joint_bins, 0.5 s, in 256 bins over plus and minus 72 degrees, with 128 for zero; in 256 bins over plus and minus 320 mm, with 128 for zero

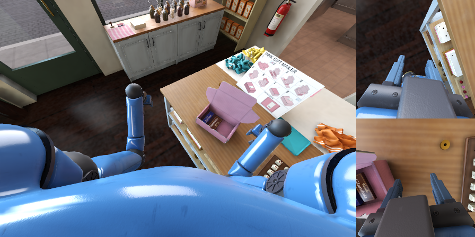R joints 36 -2 129 0 -114 8, 363 -422 125, 18 -14 -97, -69 -72 -2, 64. L joints 3 11 117 0 -108 -1, 535 239 152, 34 1 -94, 3 -100 0, 49. Torso joints 640. Base. Camera 95 5 787, 48 3 -88, 7 -100 0

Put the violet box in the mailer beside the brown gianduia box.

144 156 87 129 139 124 175 128 128 128 128 128 128 132 128 128 128 128
